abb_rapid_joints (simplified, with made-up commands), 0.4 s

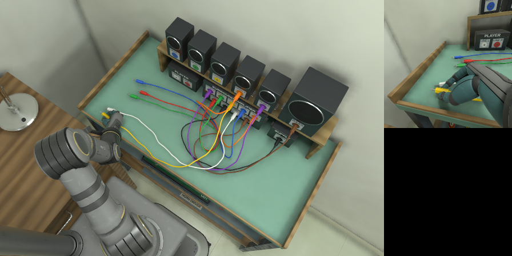R joints -72 41 -15 132 16 -47 73, 333 367 27, 7 77 -64, 99 -11 -2, 2, tips 12 28 105, 14 48 106, 5 37 56. Torso joints 589. Base. Camera 111 -148 1062, 32 21 -92, 56 -83 0
MoveAbsJ [-71.7,40.5,-15.2,132.0,16.0,-47.5,73.2], v10, fine, tool0;
g_MoveTo 1.9;
Set_thumb [12.5,28.0,104.6];
Set_index [13.8,48.3,105.6];
Set_middle [5.4,36.7,55.6];
Set_torso [589.0];
Set_base [0.0,0.0,0.0];

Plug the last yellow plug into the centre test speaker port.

MoveAbsJ [-80.4,25.0,-23.4,139.0,44.4,-38.1,57.5], v200, fine, tool0;
g_MoveTo 0.0;
Set_thumb [14.5,38.1,101.5];
Set_index [14.7,38.6,102.1];
Set_middle [5.4,37.7,54.1];
Set_base [0.1,0.0,0.0];
